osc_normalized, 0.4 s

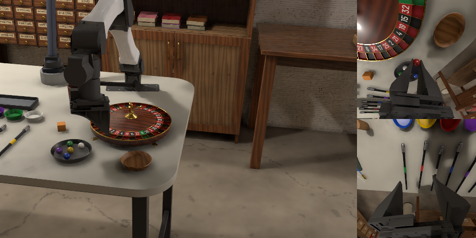R 399 -299 127, -2 -3 -100, -6 100 -3, 75. L 509 238 71, 15 -2 -99, 97 18 14, 17. Camera 1506 332 621, -88 9 -46, 8 100 4

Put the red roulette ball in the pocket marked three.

[0.000, 0.000, 0.000, 0.000, 0.000, 0.000, -1.00, -0.193, 0.511, -0.012, -0.005, 0.144, 0.400, 0.60]
